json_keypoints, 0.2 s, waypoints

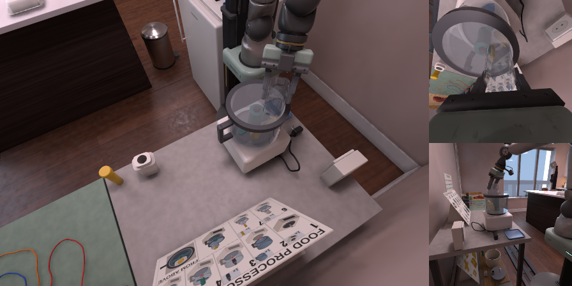R 469 -259 304, 33 -33 -88, 71 71 0, 54. Base. Camera 736 -564 747, -45 19 -87, 48 88 -6
{"arm": {"points": [429.7, -219.1, 410.4, 443.3, -284.8, 304.3, 495.4, -232.6, 304.3]}, "base": [0.0, 0.0, 0.000]}

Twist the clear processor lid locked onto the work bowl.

{"arm": {"points": [430.5, -219.9, 409.4, 446.7, -282.2, 303.3, 492.4, -238.0, 303.3]}}
